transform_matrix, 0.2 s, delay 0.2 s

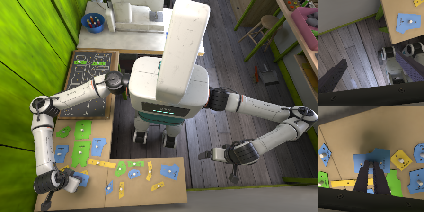R 479 -373 80, 0 0 -100, -24 -97 0, 12. L 300 280 200, 0 0 -100, 0 -100 0, 128. Base. Camera 405 -44 958, -41 2 -91, -13 99 9
right matrix: 0.972 -0.236 -0.002 0.479 -0.236 -0.972 -0.002 -0.373 -0.001 0.002 -1.000 0.080; gripper: 0.012
left matrix: 1.000 0.000 0.000 0.300 0.000 -1.000 0.000 0.280 0.000 0.000 -1.000 0.200; gripper: 0.128
base: 0.000 0.000 0.000

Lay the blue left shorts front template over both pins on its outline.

right matrix: 0.972 -0.236 -0.001 0.480 -0.236 -0.972 -0.002 -0.374 -0.001 0.003 -1.000 0.079; gripper: 0.009
base: -0.003 0.000 -0.035
